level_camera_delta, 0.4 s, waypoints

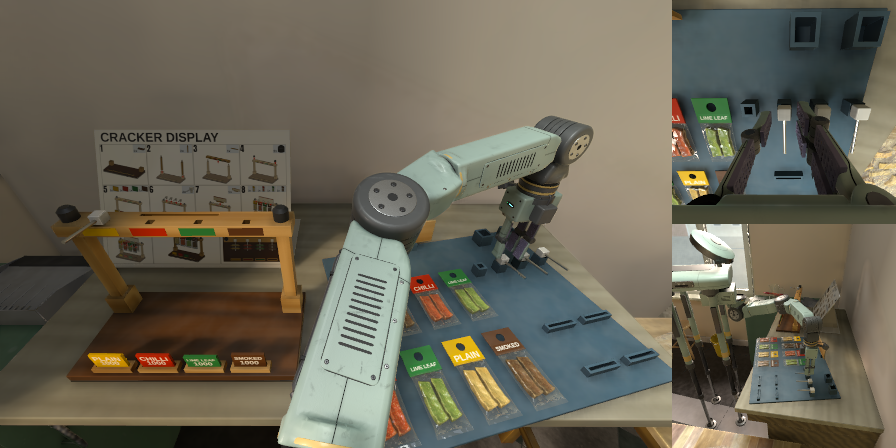R 381 419 484, 0 100 1, 98 0 21, 32. Base. Head -20 36. Camera 494, 0 59 81, 100 0 0

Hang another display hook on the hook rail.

R500520501500500500500 B500500500 E499500
